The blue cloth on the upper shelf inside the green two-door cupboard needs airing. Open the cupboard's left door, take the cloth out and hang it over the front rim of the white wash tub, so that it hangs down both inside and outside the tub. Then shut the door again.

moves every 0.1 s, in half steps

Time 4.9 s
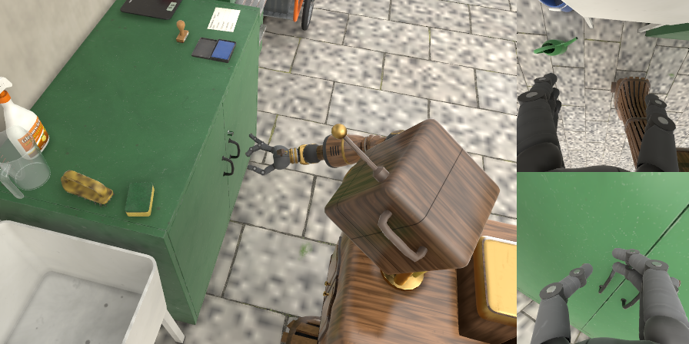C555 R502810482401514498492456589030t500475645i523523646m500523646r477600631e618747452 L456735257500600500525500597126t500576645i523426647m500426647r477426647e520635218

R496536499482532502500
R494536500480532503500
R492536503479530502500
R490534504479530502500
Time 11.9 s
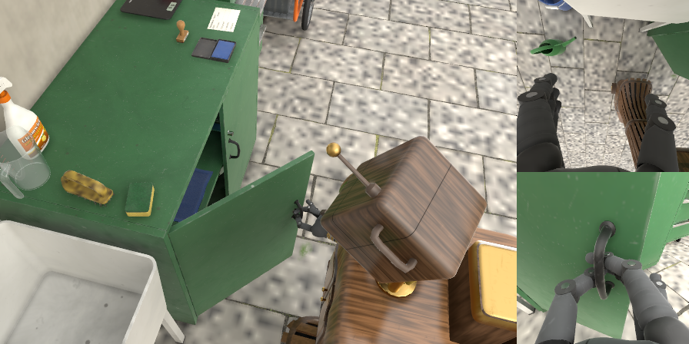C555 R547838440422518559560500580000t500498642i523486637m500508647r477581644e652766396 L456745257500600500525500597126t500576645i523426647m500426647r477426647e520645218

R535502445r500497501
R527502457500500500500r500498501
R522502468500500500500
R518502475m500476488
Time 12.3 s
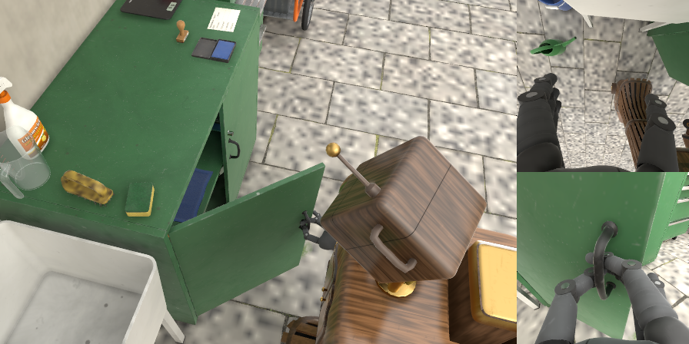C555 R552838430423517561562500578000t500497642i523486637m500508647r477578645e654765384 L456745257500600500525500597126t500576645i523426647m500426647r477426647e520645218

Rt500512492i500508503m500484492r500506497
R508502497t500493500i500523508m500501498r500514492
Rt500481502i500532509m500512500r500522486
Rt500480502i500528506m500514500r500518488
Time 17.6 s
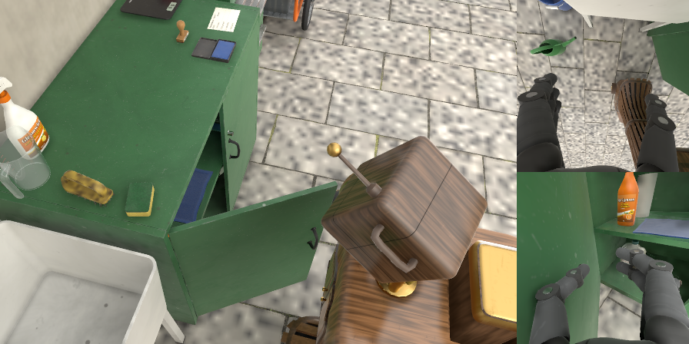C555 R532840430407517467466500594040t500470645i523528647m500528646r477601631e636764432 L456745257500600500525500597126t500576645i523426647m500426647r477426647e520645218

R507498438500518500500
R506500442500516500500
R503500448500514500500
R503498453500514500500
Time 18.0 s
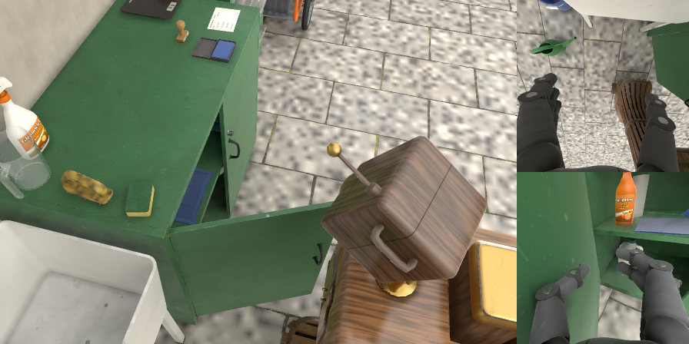C555 R533840418404517479478500598040t500470645i523528647m500528646r477601631e643765420 L456745257500600500525500597126t500576645i523426647m500426647r477426647e520645218

R500498459500512500500
R499500463500510500500
R498500468500508500500
R498500470500508500500
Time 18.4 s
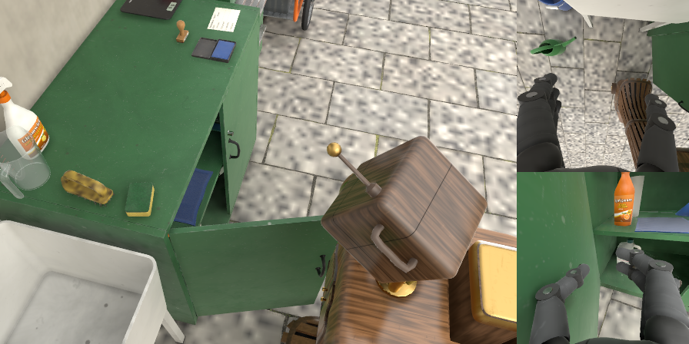C555 R532840411403517486485500599040t500470645i523528647m500528646r477601631e647768409 L456745257500600500525500597126t500576645i523426647m500426647r477426647e520645218

R499500477500506500500
R498498482500504500500
hold
R500500497500502500500
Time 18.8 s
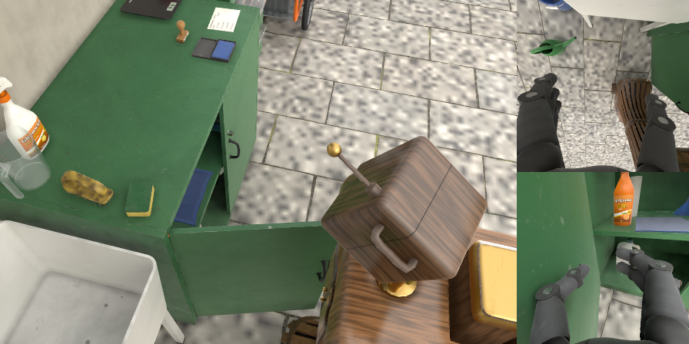C555 R532840407402517489489500599040t500470645i523528647m500528646r477601631e648769403 L456745257500600500525500597126t500576645i523426647m500426647r477426647e520645218

hold
hold
R486500515500502494500
R470498532500504489500t500496500i500504500m500504500
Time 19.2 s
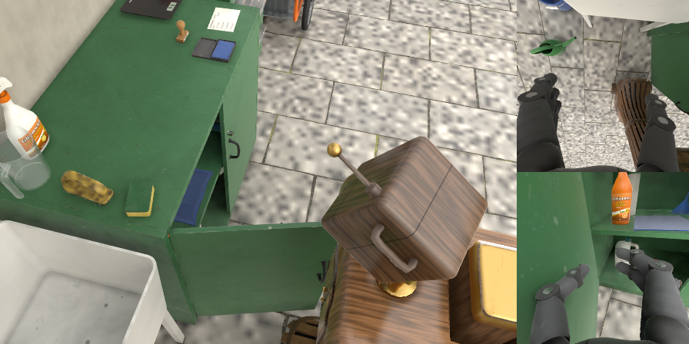C555 R530840409402520491491500600040t500470645i523528647m500528646r477601631e648769403 L456745257500600500525500597126t500576645i523426647m500426647r477426647e520645218

R455494548501506482500t500487500i500513500m500513500
R442492561499508477500
R437492567498510473500
R437492567496512472500
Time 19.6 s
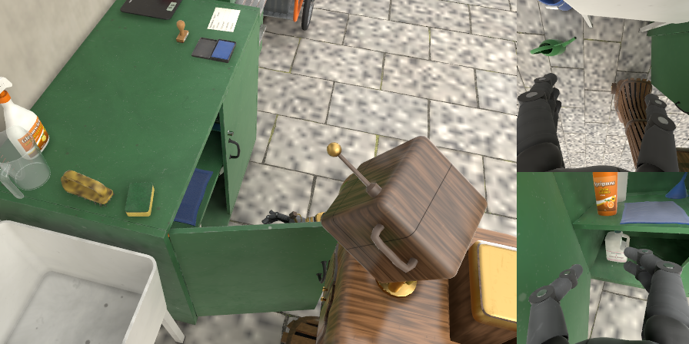C555 R517839423407538497497503600063t500459645i523540647m500540646r477601631e642768418 L456745257500600500525500597126t500576645i523426647m500426647r477426647e520645218

R434492567496512469500
R427494568498510468500
R423492570498508468500
R424490571496508466500
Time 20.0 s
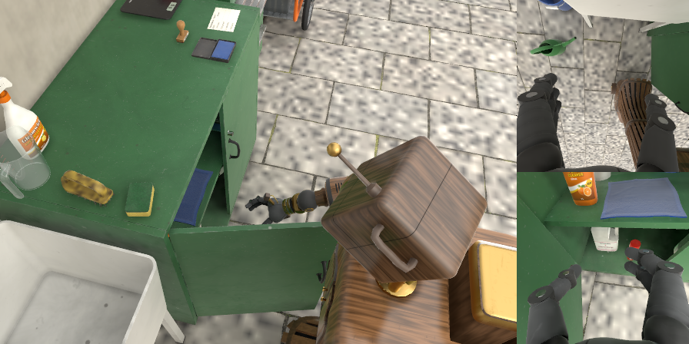C555 R501838439419559501505505600065t500458645i523541647m500541646r477601631e629768434 L456745257500600500525500597126t500576645i523426647m500426647r477426647e520645218

R430490571496510466500
R435490568493510466500
R437490564491506466500
R435492557491502466500
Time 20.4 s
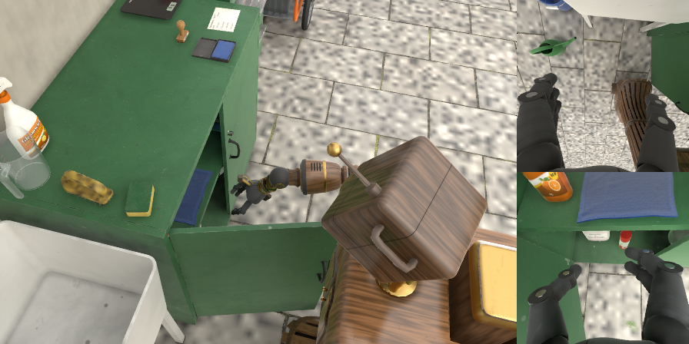C555 R487836454437577501512509599065t500458645i523541647m500541646r477601631e610774441 L456745257500600500525500597126t500576645i523426647m500426647r477426647e520645218

R432498554494502469500
R428506553501506473500
R428514547506510473500
R436518536509512476500
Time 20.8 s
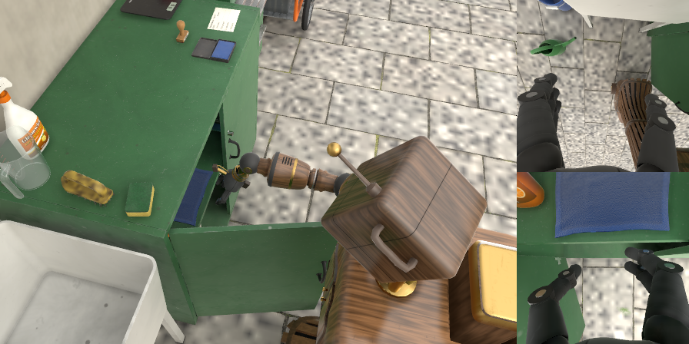C555 R471838464454589503518506598065t500458645i523541647m500541646r477601631e583784436 L456745258500600500525500597126t500576645i523426647m500426647r477426647e520645218

R448516523511512480500
R465510511509510484500
R479504502507506490500
R492502500504502496500
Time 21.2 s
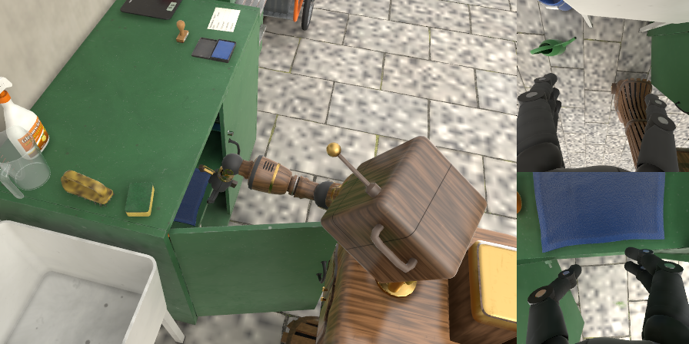C555 R464841466464593510524498597065t500458645i523541647m500541646r477601631e566787430 L456745257500600500525500597126t500576645i523426647m500426647r477426647e520645218

hold
hold
hold
R480508506
R458516512
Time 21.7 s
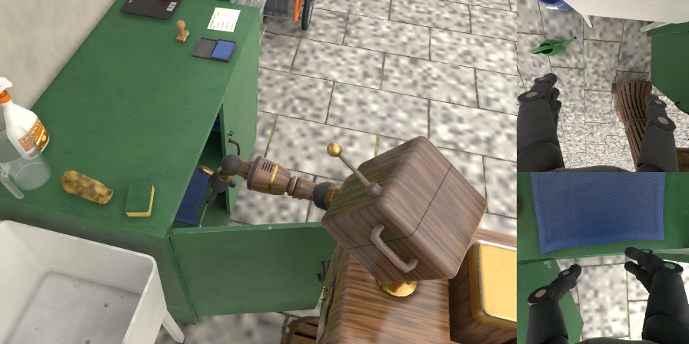C555 R463842467464593511524498597065t500458645i523541647m500541646r477601631e563787429 L457745257500600500525500597126t500576645i523426647m500426647r477426647e520645218

R441524516
R434530517
R441536513
R456540511
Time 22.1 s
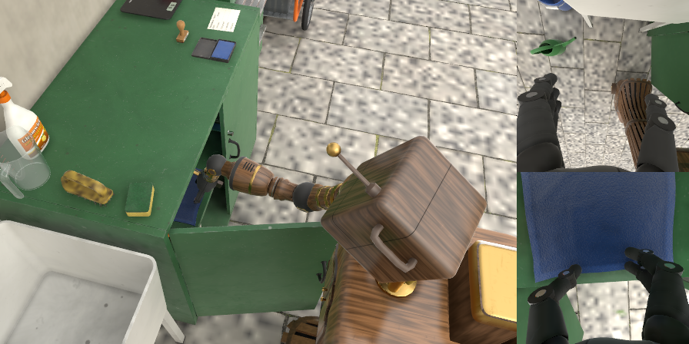C555 R451847470464593511524498597065t500458645i523541647m500541646r477601631e546782426 L456745257500600500525500597126t500576645i523426647m500426647r477426647e520645218

R476538508
R492530503t500501500r500502498
R500516500t500504500i500497500m500497500r500501499
R503516500501500499500t500511499i500491499m500492499r500499501
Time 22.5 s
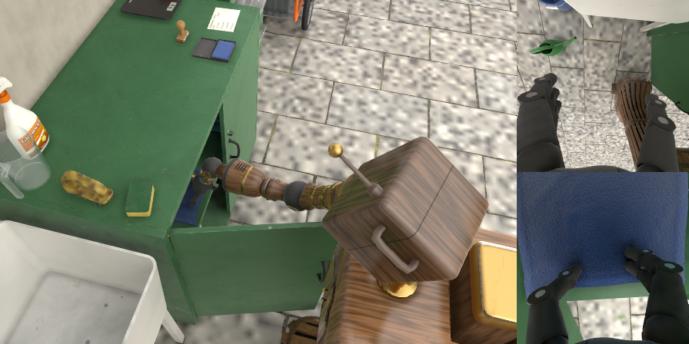C555 R446853472463592511524498597065t500458645i523540647m500541646r477601631e540779425 L457745257500600500525500597126t500576645i523426647m500426647r477426647e520645218

Rt500521497i500484498m500484498r500497503
R504516501503498497500t500531493i500477496m500477496r500494504
Rt500529492i500480496m500479496r500493505 L499500501
Rt500519495i500486497m500485497r500494505
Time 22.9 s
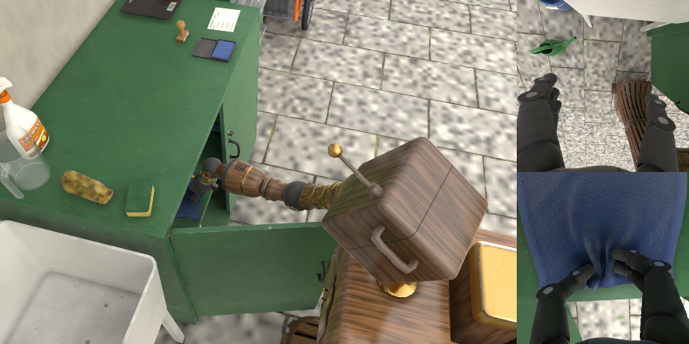C555 R446854472464593510523498597020t500482640i523519643m500520643r477595636e539779425 L457745257500600500525500597126t500576645i523426647m500426647r477426647e520645218

Rt500507500i500494500m500493500r500493504
R504508498501498499500t500500503i500499502m500497502r500494504
Rt500495504i500504502m500501502r500498501
R503508497499498499500t500490505i500507503m500505503r500507495
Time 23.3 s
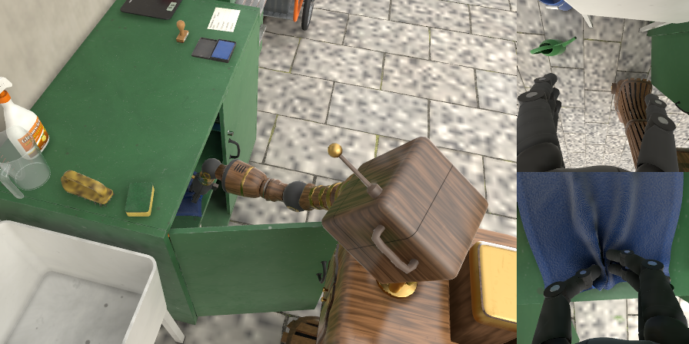C555 R446854472464593512522496597010t500488640i523514644m500516643r477591638e540779425 L457745257500600500525500597126t500576645i523426647m500426647r477426647e520645217

Rt500486505i500510503m500508503r500511492
R503510497500498500500t500489505i500505502m500506503r500511491
R504512498500496500500t500488505m500505503r500506495
Rt500494503i500497500m500500501
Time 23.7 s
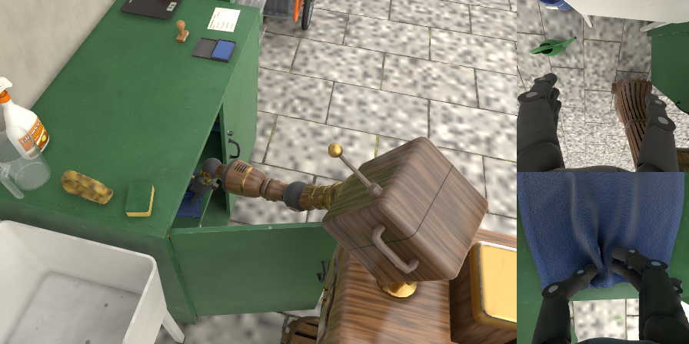C555 R446853472463592512520495598021t500483643i523522647m500521646r477602630e540780425 L457745257500600500525500597126t500576645i523426647m500426647r477426647e520645217

R504514498500498497500t500500501i500496499m500497499r500499501
R503514497500496497500t500507498i500491497m500492497r500496504
R504514496501496499500t500515494i500486495m500486495r500494505
R506514500503496497500t500520491i500483493m500482493r500493506
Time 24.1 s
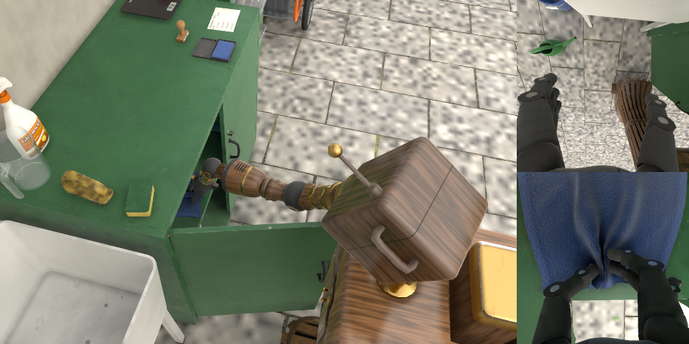C555 R446854471463592511517495598009t500488641i523513644m500515644r477599632e540780425 L457745257500600500525500597126t500576645i523426647m500426647r477426647e520645217

R504512501503494497500t500519491i500485494m500484494r500492506
R504510501503492497500m500484494r500494504
R506510500503492497500t500516492i500494498m500483494
R506510500503492497500t500517492m500482494r500495503
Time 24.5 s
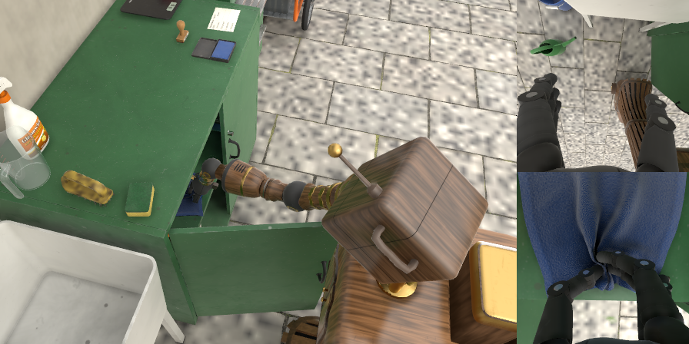C555 R446854472464593511513493599005t500492640i523501639m500514644r477591639e539779425 L457745257500600500525500597126t500576645i523426647m500426647r477426647e520645217

R504510501503492497500i500497500r500494504
R504510501501494499500i500497499m500481493r500494504
R504510498501496499500t500517491i500496499m500480493
Rr500499501
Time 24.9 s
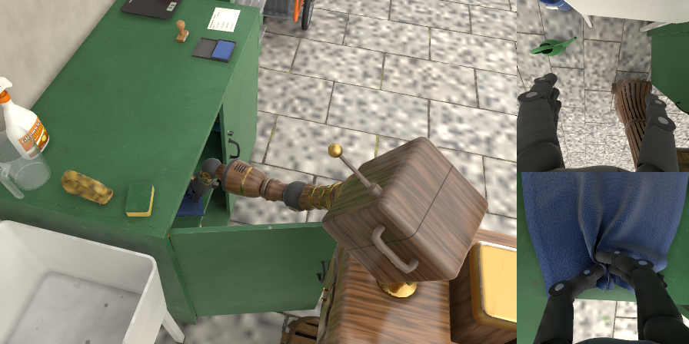C555 R446854472464593511507491599005t500493641i523500640m500515645r477585642e540779425 L457745257500600500525500597126t500576645i523426647m500426647r477426647e520645217

Ri500496498m500479492
Rt500517490i500496498r500501499
Rr500503498
hold
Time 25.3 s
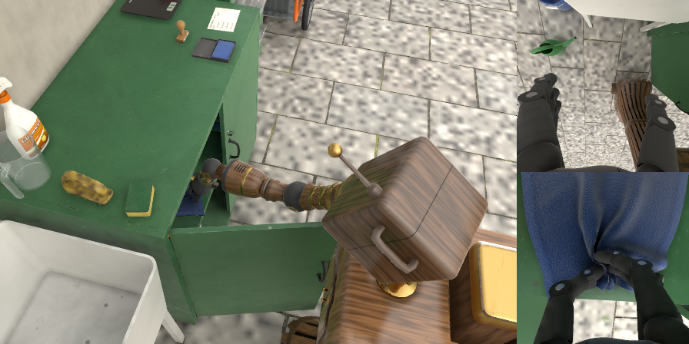C555 R446854472464593512507490599004t500493641i523498639m500515645r477585643e540780425 L457745257500600500525500597126t500576645i523426647m500426647r477426647e520645217

Rm500478492
R504508501
R507498501503494503500t500518490
R510484498507488504500
R511466497510484507500
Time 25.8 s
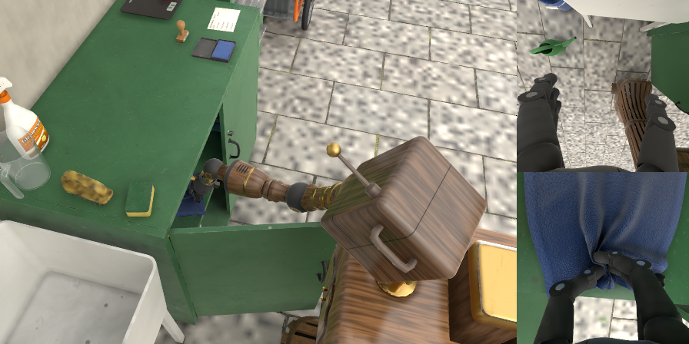C555 R447852471462592512503488599004t500493641i523497639m500515646r477586642e543782425 L456745257500600500525500597126t500576645i523426647m500426647r477426647e520645218

R513452498513482510500t500518490i500497500m500477491
R520446494514478508500
R528440488514476508500t500518490i500498499m500476490
R543434483513478510500i500498499m500475490
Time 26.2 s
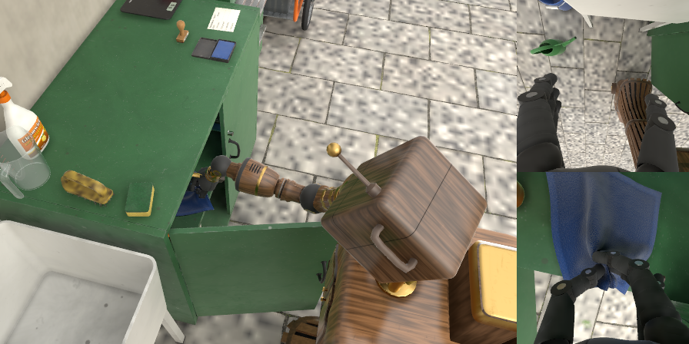C555 R451840470454587516489477597004t500495641i523495639m500516646r477586642e556786427 L456745257500600500525500597126t500576645i523426647m500426647r477426647e520645218

R560430477510478510500t500518490i500498499
R569428471509478508500
R573426470509480508500m500474489
R574428468507480507500t500518489
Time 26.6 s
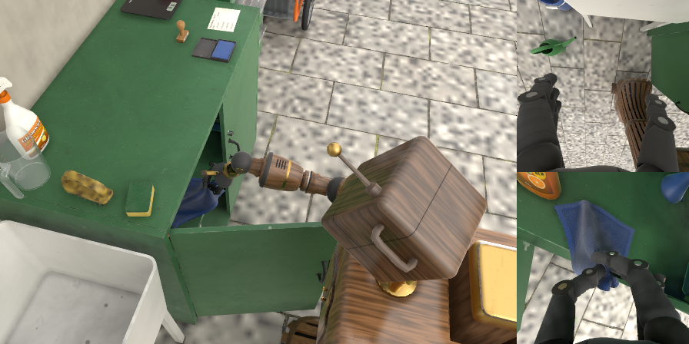C555 R465824464446583515476467591003t500496641i523493638m500517647r477586642e580784436 L456745257500600500525500597126t500576645i523426647m500426647r477426647e520645218

R573430470507480507500i500499500m500473488
R564436473504482507500
R556444476503484506500
R542458482504488504500t500518489
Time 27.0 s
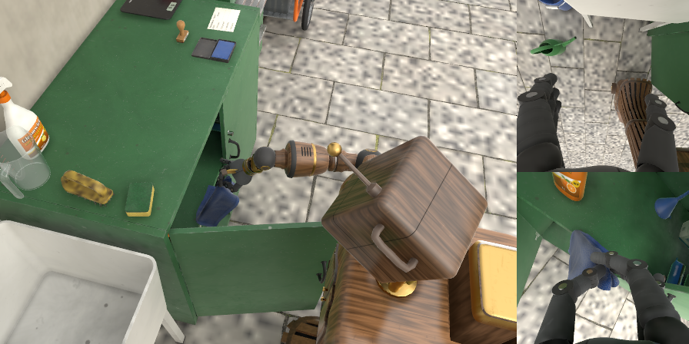C555 R480810458440579512466461586003t500496641i523493638m500517647r477586642e600765452 L457745257500600500525500597126t500576645i523426647m500426647r477426647e520645218

R528472488503490503500
R514484494m500472488
hold
Ri500499500
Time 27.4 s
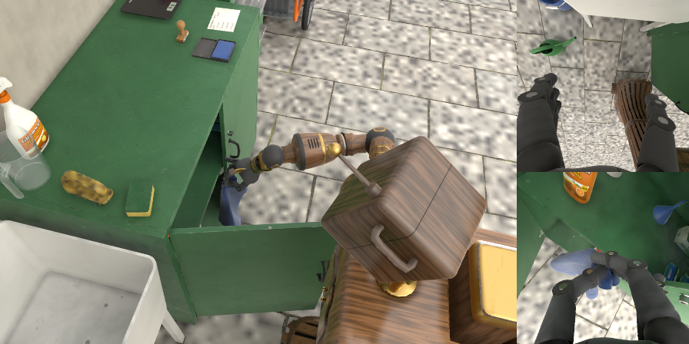C555 R483806456438578510462460583003t500496641i523492638m500517647r477586642e604753459 L456745257500600500525500597126t500576645i523426647m500426647r477426647e520645218

hold
hold
hold
hold
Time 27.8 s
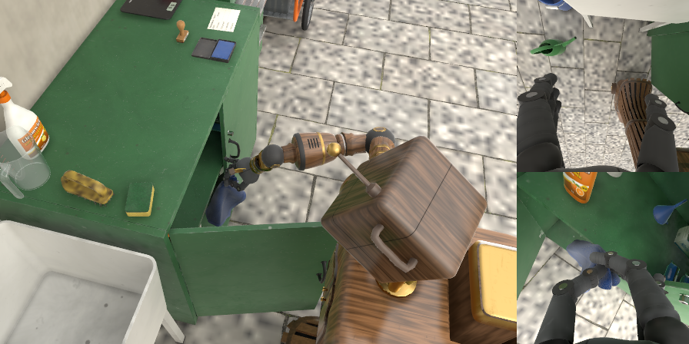C555 R483806456439578510462460584003t500496641i523492638m500517647r477586642e604753459 L456745257500600500525500597126t500576645i523426647m500426647r477426647e520645217

hold
hold
hold
hold
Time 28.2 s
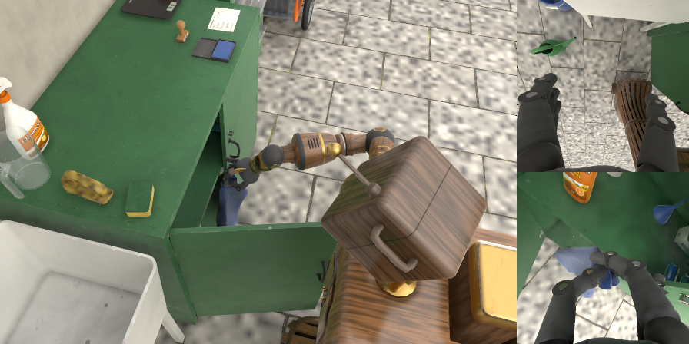C555 R483806456439578510462460584003t500496641i523492638m500517647r477586642e604753459 L456745257500600500525500597126t500576645i523426647m500426647r477426647e520645217

R501500499
hold
hold
R500498500 L500498500
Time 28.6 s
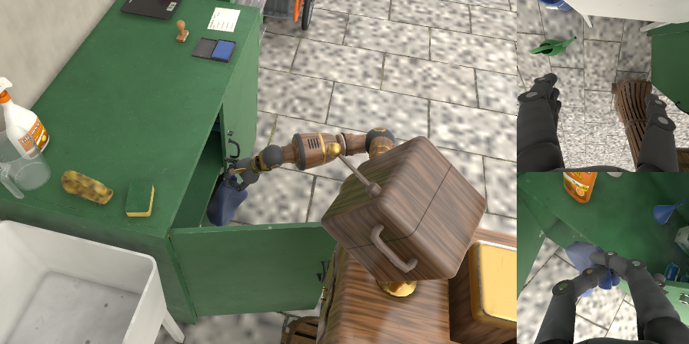C555 R483806456439578510463460584003t500496641i523492638m500517647r477586642e604753459 L456745257500600500525500597126t500576645i523426647m500426647r477426647e520645217

R500492500 L500494500
R500484500e500482503 L500486500e500486500
R500478500e501476499 L500476500e499476499
R501470501e501470499 L500468500e499468499
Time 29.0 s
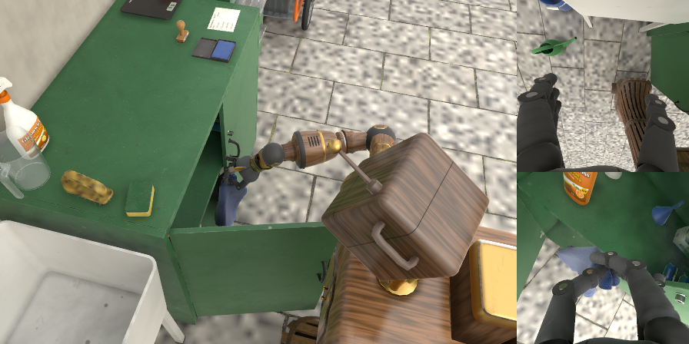C555 R483804456439578510462460584003t500496641i523492638m500517647r477586642e604749460 L456743257500600500525500597126t500576645i523426647m500426647r477426647e520642218

R500464500e500462500 L501464499e499464499
R500456500e499454504 L500456500e503460500
R500448500e499442510 L500450500e506458503
R501454499e500448506 L500454500e504458501
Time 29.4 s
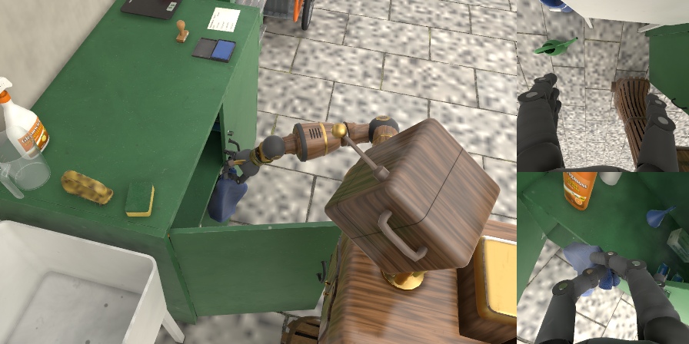C555 R483793456439578510462460583003t500496641i523492638m500517647r477586642e604739461 L456732257500600500525500597126t500576645i523426647m500426647r477426647e521633218

R501462499e500460500 L500462500e500462500
R500462500e500462500 L500464500e500462500
R499460501e500460500 L500460500e500462500
R500462500e501462499 L501462499e500462500
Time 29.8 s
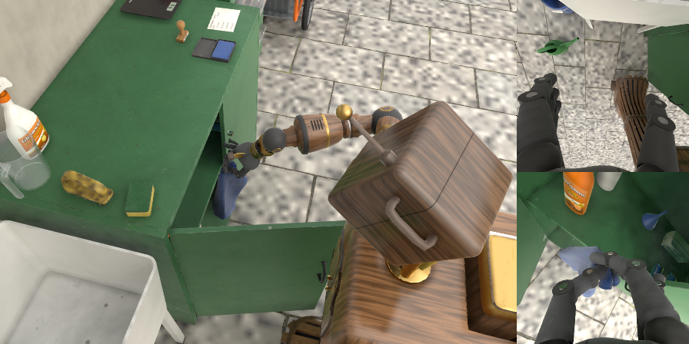C555 R483786456439578510462460584003t500496641i523492638m500517647r477586642e604730461 L456725257500600500525500597126t500576645i523426647m500426647r477426647e521625218

R501462499e500460500 L503460500e500462500
R500462500e500460500 L501462501e500462500
R500462500e500462500 L500462500e500462500
R500462500e500462500 L500464500e499462499
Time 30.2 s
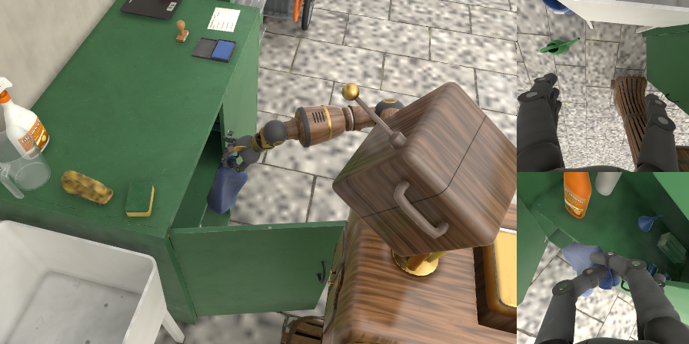C555 R483777456438578510462460584003t500496641i523492638m500517647r477586642e604722461 L456716257500600500525500597126t500576645i523426647m500426647r477426647e521616218

R500462500e501462499 L500462500e499462499
R500460500e500458500 L501460499e500460500
R500458500e500458500 L501460499e500460500
R501460499e500460500 L500460500e499460499
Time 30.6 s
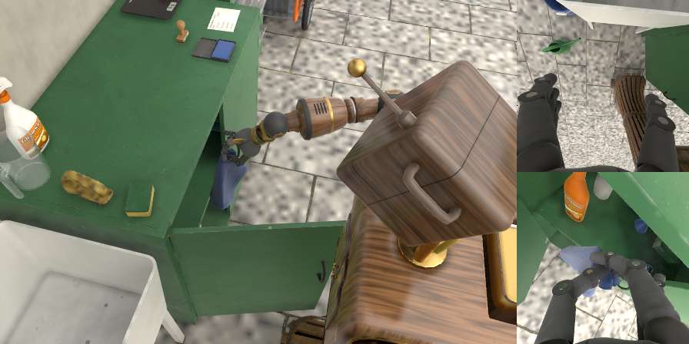C555 R483767456439578510462460584003t500496641i523492638m500517647r477586642e604713461 L456706257500600500525500597126t500576645i523426647m500426647r477426647e521607218

R501460499e500458500 L500458500e500460500
R500460500e500460500 L500460500e500460500
R500462500e500462500 L500462500e499460499
R500460500e500460500 L500460500e500460500
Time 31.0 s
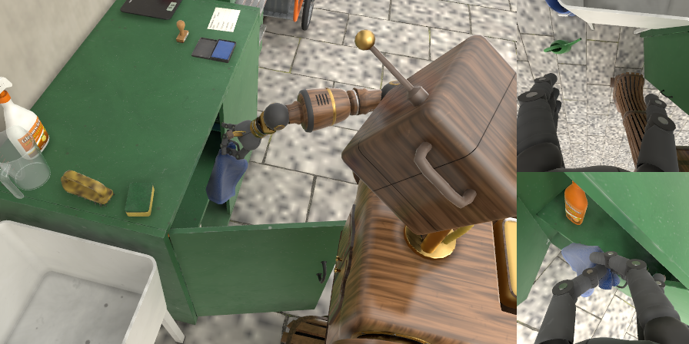C555 R483760456439578510462460584003t500496641i523492638m500517647r477586642e604704461 L456699257500600500525500597126t500576645i523426647m500426647r477426647e521598218

R500460500e500460500 L500460500e500460500
R500460500e500460500 L501460499e500460500
R500460500e500460500 L501462499e499462499
R500460500e500460500 L500462500e500460500
